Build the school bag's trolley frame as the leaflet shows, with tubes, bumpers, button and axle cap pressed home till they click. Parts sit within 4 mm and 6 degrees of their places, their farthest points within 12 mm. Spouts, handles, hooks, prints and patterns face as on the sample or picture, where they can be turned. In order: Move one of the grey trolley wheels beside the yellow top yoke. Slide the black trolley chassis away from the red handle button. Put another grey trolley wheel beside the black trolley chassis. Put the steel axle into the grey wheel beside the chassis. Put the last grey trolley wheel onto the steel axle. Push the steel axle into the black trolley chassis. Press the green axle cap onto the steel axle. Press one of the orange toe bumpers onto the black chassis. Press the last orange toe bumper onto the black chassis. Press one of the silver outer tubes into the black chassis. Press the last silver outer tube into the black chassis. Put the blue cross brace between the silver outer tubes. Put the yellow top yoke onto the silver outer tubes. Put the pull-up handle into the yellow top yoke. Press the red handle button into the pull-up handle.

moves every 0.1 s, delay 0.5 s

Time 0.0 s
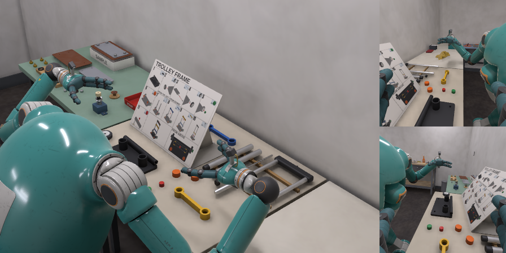C531 R511702543432508573572487568126t500425646i512574647m488574647e507750470 L413699644576506435435505424126t500575645i512426647m488426647e327742640

hold
R500498500 L500498500e505502501
R500492500e500490495 L500492500e513505501
R500485500e500481493 L500485500e519502501
R500479499500500499500e500475494 L499479500501500499500e520496502
R499474499501500499500e501473495 L499475500e519490503
R499473500e501472496 L500473500e517486504
R499476500e499474497 L500476499e513484501
R500477500e498475498 L500477499e511483499
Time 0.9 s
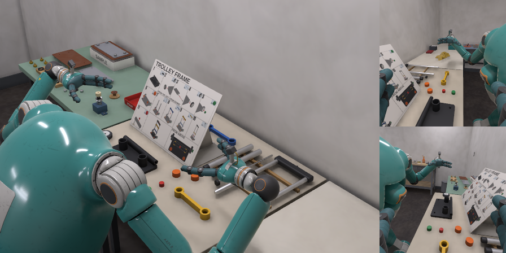C531 R511699543432507573572487568126t500425646i512574647m488574647e507748469 L413696644576506435435505424126t500575645i512426647m488426647e330743641

R500478500500500499500e498475499 L499478500501500500500e510482498
R499477499e497475499 L499478500e509481498
R499478499e496476499 L500479500e508481496
R500480500500500500500e495476499 L500479500500500499500e508481495
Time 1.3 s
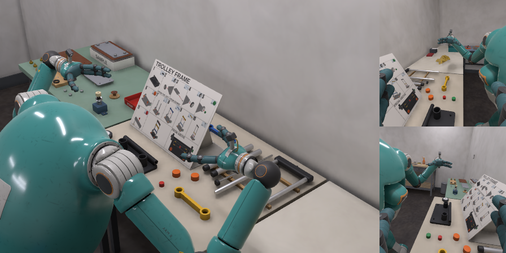C531 R511688543432507573572485568126t500425646i512574647m488574647e507736467 L413684644576506435435506424126t500575645i512426647m488426647e338739642

R500479500e495475499 L500479500e508480495
R499480500e495475499 L500480500e508480495
R500483501e494476499 L500483500500499501500e507480494
R501490502499500501500e493479499 L501489501499499502500e505483491
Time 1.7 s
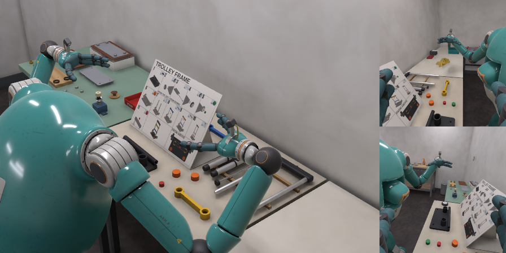C531 R510677543432508573572484568126t500425646i512574647m488574647e507725466 L412674644576506435435507425126t500575645i512426647m488426647e343731642

R502497502498500501500e493485499 L502496502498500502500e504488491
R502503502498500501500e496494499 L502502502
L502503501
hold
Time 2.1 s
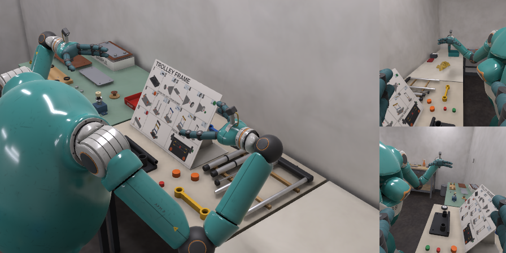C531 R510668543432508573572484568126t500425646i512574647m488574647e505714466 L412665644576506435435508425126t500575645i512426647m488426647e347722640

L499497499501500500500
hold
L499498500
L500497500499500500500
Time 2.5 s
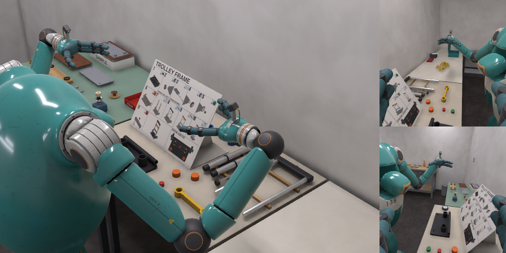C531 R511668544432508573572487568126t500425646i512574647m488574647e502707466 L413664644576506435435505424126t500575645i512426647m488426647e349717637

L502495499498500500500
L504493498496500500500
L506490498494500501500
L508488498492500501500e499496504
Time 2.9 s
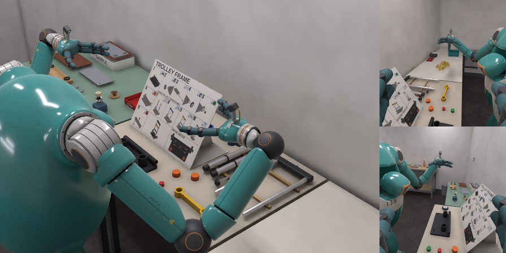C531 R511667543432508573572487568126t500425646i512574647m488574647e502707466 L413664644576507435435505424126t500575645i512426647m488426647e349717637

L510485497490500502500e497495505
L511483496488501502500e499495505
L513480496486501503500e500494506
L514478496484501504500e500493506
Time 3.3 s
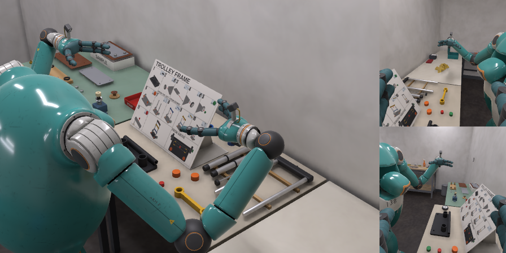C531 R511667543432508573572487568126t500425646i512574647m488574647e502707466 L414662644576504435435501424126t500575645i512426647m488426647e349717637

R500500500 L515477496482502504500e500493506
L516476496480503505500e500493507
L517475497477503506500e500492508
L519474498475504507500e499492508
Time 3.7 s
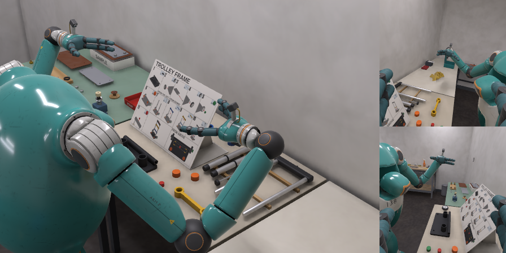C531 R511667543432508573572487568126t500425646i512574647m488574647e502707466 L419655643575495434434486426126t500575645i512426647m488426647e349715639

L520474499473504509500e499490508
L521475500471505510500e499490507
L522476502469506511500e499489508
L524479505467506512500e499489508
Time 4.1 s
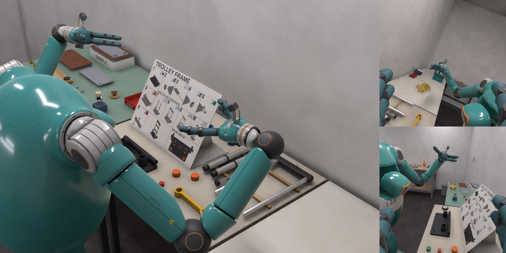C531 R511667544432508573572487568126t500425646i512574647m488574647e502707466 L426644641573482435434461436126t500575645i512426647m488426647e349711643

L526482507465506513500e498489508
L527485510463506514500e498488508
L528490513462506514500e498487508
L529494516460506515500
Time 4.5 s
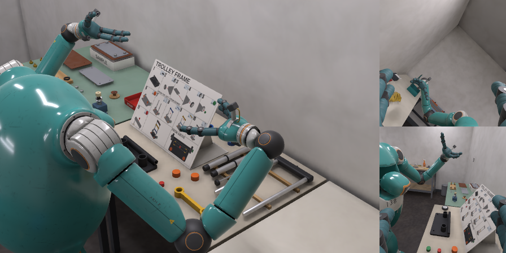C531 R511667543432508573572486568126t500425646i512574647m488574647e502707466 L435633641572465440438430465126t500575645i512426647m488426647e349707646

L529498520457507515500
L526499524455507514500
L521498526453508512500
L516495525453509509500
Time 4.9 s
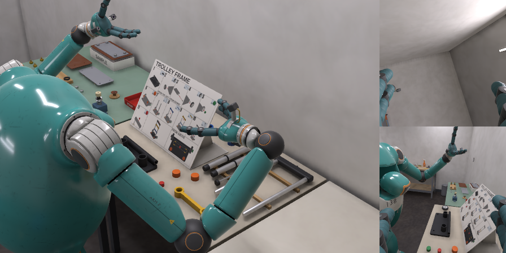C531 R511667544432508573572487568126t500425646i512574647m488574647e502707466 L447625646576452456453413515126t500575645i512426647m488426647e348702650

L512493525453510506500
L509492524453511504500
L507493524453511502500e504488506
L506493523453511500500e504487507
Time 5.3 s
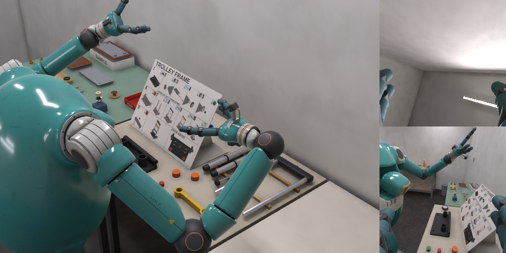C531 R511667544432508573572486568126t500425646i512574647m488574647e502707466 L459625656583448482475435572126t500575645i512426647m488426647e348695654

L506496522453511498500e505487506
L507500520453510498500e505487506
L505502518454509498500e504487505
L505508517454508498500e503487505
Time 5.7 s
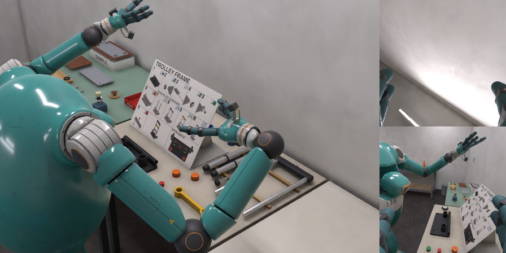C531 R511667543432508573572486568126t500425646i512574647m488574647e502707466 L464622667586450506492499600126t500575645i512426647m488426647e349689657

L505510516454506497500e503487505
L504514514455505497500e502487504
L503517511457504497500e501487504
L502521509458502498500e500487503
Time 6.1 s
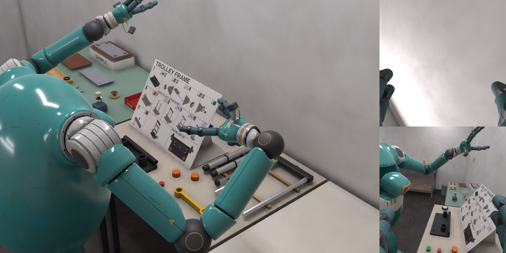C531 R511667543432508573572486568126t500425646i512574647m488574647e502707466 L467621677587459527508565576126t500575645i512426647m488426647e351684660

L501524507459500499500e500487503
L499523504461498499500e499486503
L498528503462496499500e499488502
L496525502464495499500e499488502
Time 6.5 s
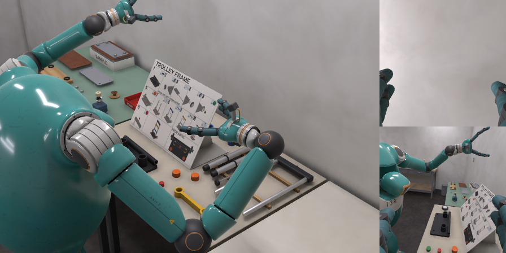C531 R511667543432508573572486568126t500425646i512574647m488574647e502707466 L469627684588478542517597516126t500575645i512426647m488426647e352678662

L494525500466494500500e499489502
L493526499468492501500e499489502
L492523497471491501500e498489501
L491521497473491501500e498490501
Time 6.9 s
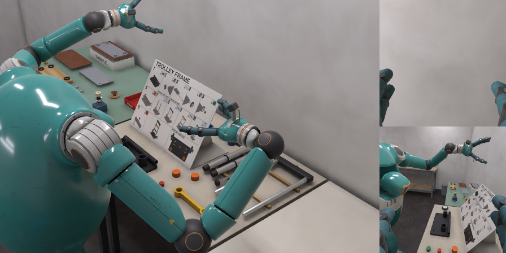C531 R511667544432508573572487568126t500425646i512574647m488574647e502707466 L469639687587504549521588457126t500575645i512426647m488426647e352673663

L490520497475491501500e498492501
L490520496477490501500e498493501
L490515495480490501500e499492500
L490514495483491502500e499493500
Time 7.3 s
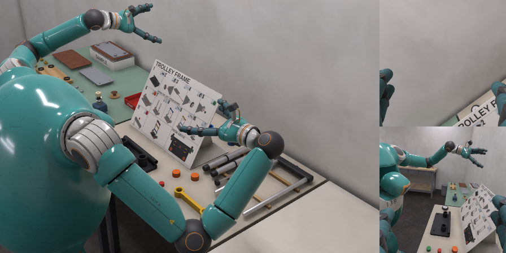C531 R511667543432508573572486568126t500425646i512574647m488574647e502707466 L466650687581528551529556423126t500575645i512426647m488426647e352668664

L490513496485492502500e499494500
L491513497487492502500e499496501
L492508497489493501500e500495500
L494507497491494501500e500496500
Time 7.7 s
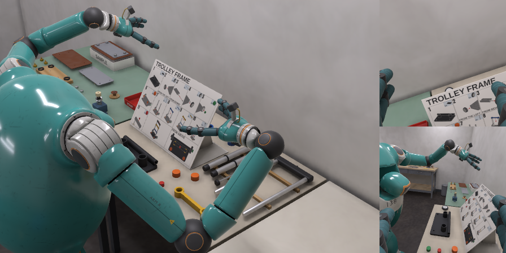C531 R511667544432508573572486568126t500425646i512574647m488574647e502707466 L461660685574547549541526413126t500575645i512426647m488426647e351665664

L495504497493495501500e500496500
L496506498495497501500
L497502499497498501500
hold
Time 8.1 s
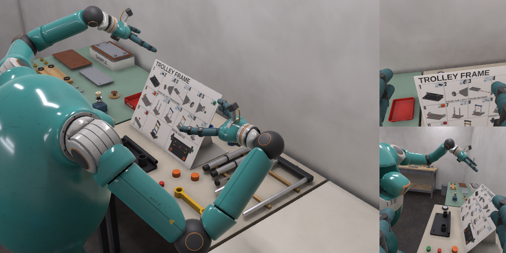C531 R511667544432508573572487568126t500425646i512574647m488574647e502707466 L456666683566559546552508415126t500575645i512426647m488426647e350662664

hold
R500501502500501500500 L503501501t500499500i500501500m500501500
R497506511498505501500 L514504505499500502500t500491500i500509500m500509500
R493512523496509501500 L527508509497499504500t500488500i500512500m500512500
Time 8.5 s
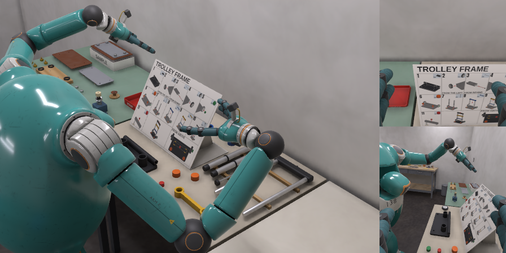C531 R511667543432508573572486568126t500425646i512574647m488574647e502707466 L454668682563564544557500418126t500575645i512426647m488426647e350661664

R491516533494512501500 L538511512496499505500t500489500i500511500m500511500
R491518538493515502500 L545513514496499506500t500494500i500502500m500502500
R491518538493516502500 L548513515495498507500t500492502i500507501m500507501
R493516535493516501500 L548513515495498507500t500503500i500503500m500503500
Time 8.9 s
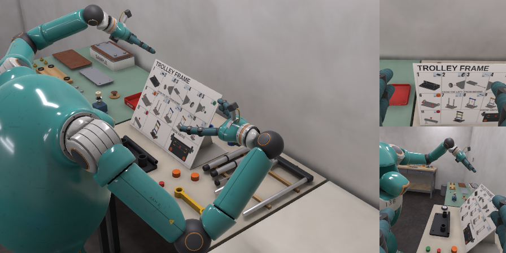C531 R511667544433508574573487567126t500425646i512574647m488574647e502707466 L455668683562565544558500418126t500574646i512427647m488427647e350661664

R498513529493517501500 L548514515496498507500t500500499
R502509522493517502500 L546514515496498506500t500500498i500501499m500501499
R507504514493517502500 L539511513496499505500t500491501i500506501m500506501
R511500508493516501500 L529508510498499504500t500473501i500521501m500521501
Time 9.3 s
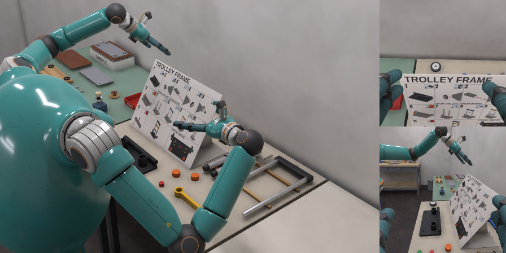C531 R507675560448514584585495553126t500425646i512574647m488574647e499711465 L472673688555573540559500419107t500562646i512437647m488437647e369664666

R515497502493516501500 L515504505499499502500t500494501i500505501m500505501
R518495498493516502500 L504502502t500506499i500494499m500494499
R519493497493516502500 Lt500515498
R520493497493516502500
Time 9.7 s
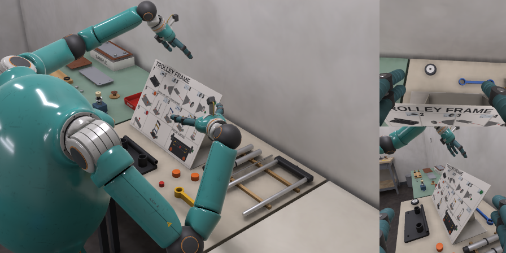C531 R507681572470523592595501531126t500425646i512574647m488574647e498711464 L492680695546581536561500421101t500561646i512442647m488442647e395661661

R522493497493516502500
R524492497493516502500
R525491498493516502500
R526491498492516501500
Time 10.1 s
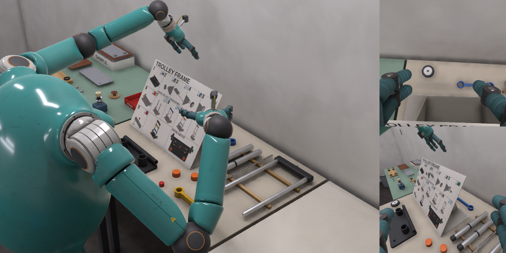C531 R515679572492533594600505506126t500425646i512574647m488574647e501705460 L498681697544583534562500421089t500553647i512447648m488447648e405659657

R527491498492516501500
R527491499493516502500
R527490499493516502500
R527491499492516502500
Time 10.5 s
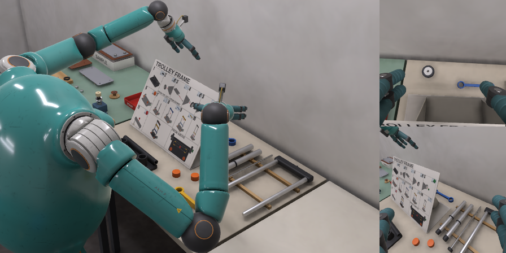C531 R525676571514543589598507482126t500425646i512574647m488574647e507697460 L498681697544583535562500421100t500559645i512442647m488442647e405659657

R527491499493516501500
R526491500493515501500
R521492500494513501500
R516494500495510501500
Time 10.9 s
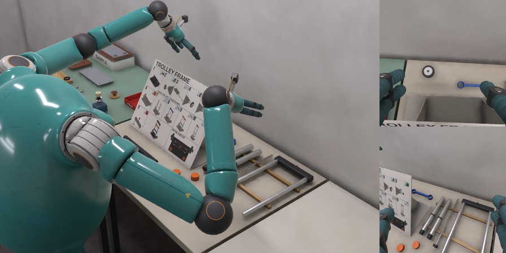C531 R538673570533554578590506458126t500425646i512574647m488574647e514687465 L498681697544583535562500422100t500559645i512442647m488442647e405659657

R509498499
hold
R500500500500500500500
hold
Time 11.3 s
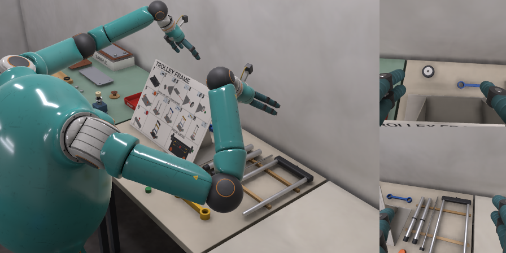C531 R550669570548562562578502437126t500425646i512574647m488574647e521677473 L498681697544583535562500422100t500559645i512442647m488442647e405659657

hold
hold
hold
L488504496498499503500t500489500i500508500m500508500
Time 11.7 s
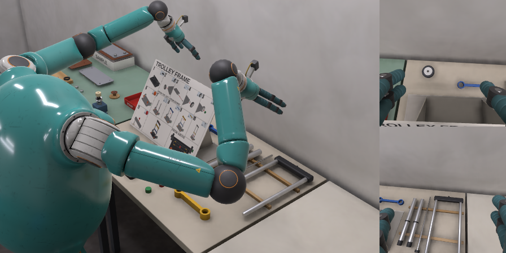C531 R553668569552564556574500432126t500425646i512574647m488574647e523674476 L498681697544583535562500421100t500559645i512442647m488442647e405659657

L474509491495497505500t500486500i500511500m500511500e482503509
L463514488492496507500i500511500m500511500
L457517486490496509500t500502500i500499500m500499500
L456518485490496510500t500499500i500502500m500502500
L456520485490495510500t500502500i500504500m500504500
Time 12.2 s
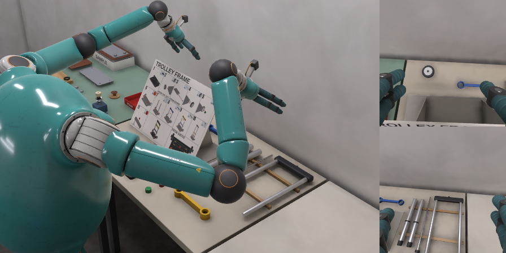C531 R553668569552564556573500432126t500425646i512574647m488574647e523674477 L498681697544583535562500421100t500559645i512442647m488442647e405659657

L457522485490495510500t500498500i500504500m500504500
L458524486490496509500t500497500i500504500m500504500e473509505
L459527487490496509500t500494500i500504500m500504500
L460529487491496509500t500498500i500502500m500502500
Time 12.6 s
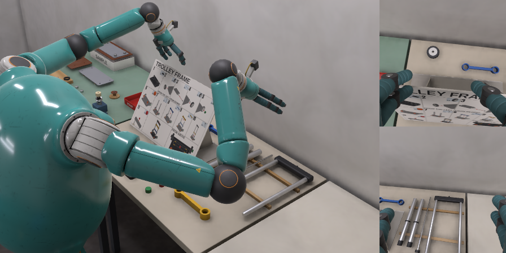C531 R553668569552564556574500432126t500425646i512574647m488574647e523674477 L483687691534590527566498425079t500547645i512452647m488452647e395662661

L461531487491496508500t500498500i500503500m500503500
L461530488491496508500t500490499i500508499m500508499e470503503
L462531488491496508500t500501500i500499500m500499500e470500502
L461531488491496508500t500502500i500498500m500498500
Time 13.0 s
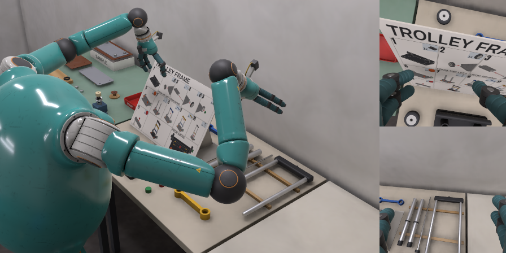C531 R553668569552564556574500432126t500425646i512574647m488574647e523674477 L463697684519597516572497430077t500548646i512454647m488454647e383666664

L462531488491497508500
L461531488492497508500
L462531488492496508500
L463530488492496508500
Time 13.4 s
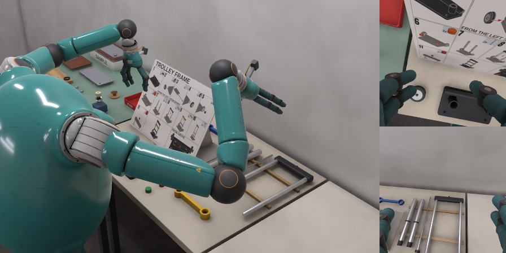C531 R553668569552564556574500432126t500425646i512574647m488574647e523674477 L446710678507600503576497435068t500543645i512458647m488458647e371671665

L469525490493497506500
L477518493494498505500
L488510496
L496504499
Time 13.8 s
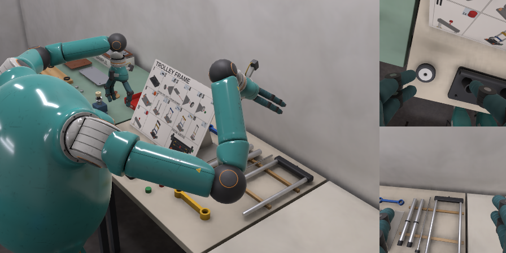C531 R553668569552564556574500432126t500425646i512574647m488574647e523674477 L428724672495599490580498440071t500545645i512456647m488456647e358674664

hold
hold
L500512501
L500526503
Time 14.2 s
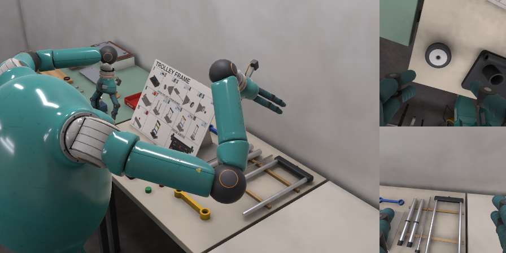C531 R553668569552564556574500432126t500425646i512574647m488574647e523674477 L414734667486597479583500444071t500545645i512456647m488456647e350677662

L500534504
L500535503
L500530502
L500522501
